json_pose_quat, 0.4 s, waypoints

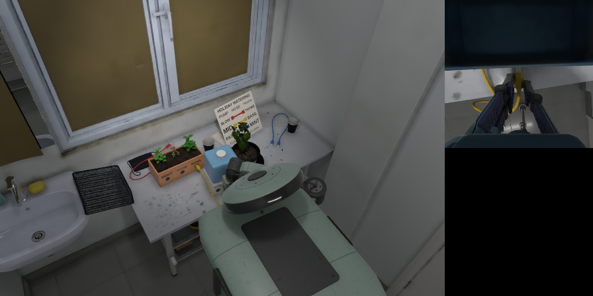R 588 -134 58, 23 -2 -97, -8 -100 0, 16. Base. Camera -353 375 1404, 64 -32 -70, -44 -90 0
{"arm": {"position": [0.588, -0.134, 0.058], "rotation": [0.004, 0.993, -0.038, 0.116], "gripper": 0.016}, "base": [0.000, 0.000, 0.000]}

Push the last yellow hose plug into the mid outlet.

{"arm": {"position": [0.600, -0.136, 0.058], "rotation": [0.004, 0.992, -0.038, 0.118], "gripper": 0.000}}
